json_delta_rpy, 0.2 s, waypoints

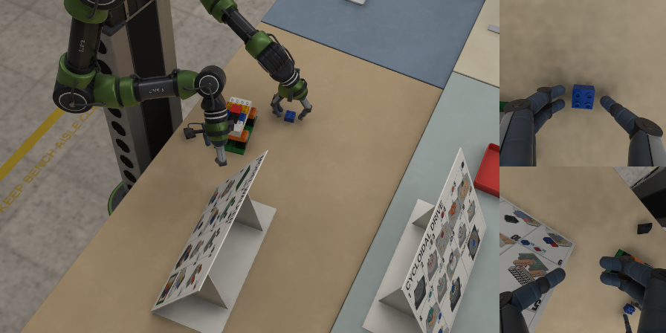R 289 -134 159, -9 1 -100, -80 60 8, 44, tips 0 -31 129, 12 30 130, -12 30 130. L 325 211 25, 0 0 -100, 95 33 0, 51, tips 0 35 145, 12 -34 147, -12 -33 147. Base. Camera 941 -926 1536, -32 48 -82, 81 58 2

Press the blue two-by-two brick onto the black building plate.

{"right": {"position": {"x": -0.1, "y": 0.0, "z": 0.0}, "thumb": {"thumb_x": 0.0, "thumb_y": -0.2, "thumb_z": 0.0}, "index": {"index_x": 0.0, "index_y": 0.1, "index_z": -0.1}, "middle": {"middle_x": 0.0, "middle_y": 0.1, "middle_z": -0.1}}, "left": {"position": {"x": 0.5, "y": -0.3, "z": -4.1}, "rotation": {"roll": 0.0, "pitch": -0.1, "yaw": 0.0}, "thumb": {"thumb_x": 0.0, "thumb_y": -0.1, "thumb_z": -0.3}, "index": {"index_x": 0.0, "index_y": 0.0, "index_z": -0.1}, "middle": {"middle_x": 0.0, "middle_y": -0.5, "middle_z": 0.4}}, "base": {"forward": -0.2, "left": -0.1, "turn_left": 0.0}}
